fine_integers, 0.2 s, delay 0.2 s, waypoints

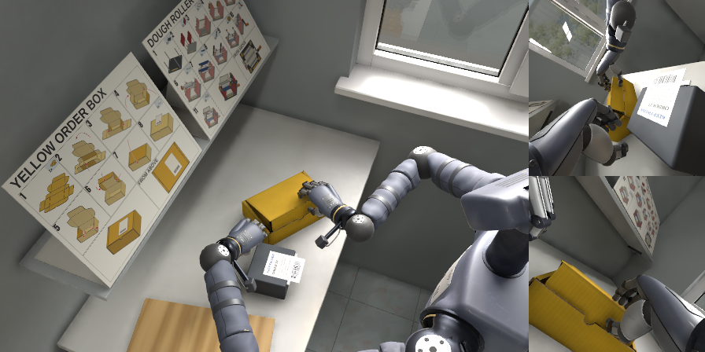R 556 -120 104, 55 -24 -80, 77 -23 59, 33, tips 15 24 124, 21 72 125, 4 72 125, -12 68 122, -28 70 110. L 599 90 106, 28 -33 -90, 21 94 -28, 30, tips 15 -24 124, 21 -69 125, 4 -69 125, -13 -70 122, -27 -72 109. Base. Camera 117 689 1286, 38 -53 -76, -81 -59 0
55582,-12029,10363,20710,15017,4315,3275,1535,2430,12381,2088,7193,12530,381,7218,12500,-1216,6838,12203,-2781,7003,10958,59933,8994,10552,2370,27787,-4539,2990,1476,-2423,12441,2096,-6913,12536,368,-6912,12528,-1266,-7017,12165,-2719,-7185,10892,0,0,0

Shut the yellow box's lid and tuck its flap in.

55619,-12015,10376,20748,15069,4282,3004,1636,2518,12435,2100,6936,12538,381,7018,12500,-1215,6638,12203,-2781,6804,10958,59944,8998,10528,2472,27798,-4470,2977,1476,-2402,12402,2097,-7033,12506,373,-6860,12539,-1270,-7024,12162,-2704,-7152,10875,29,0,0
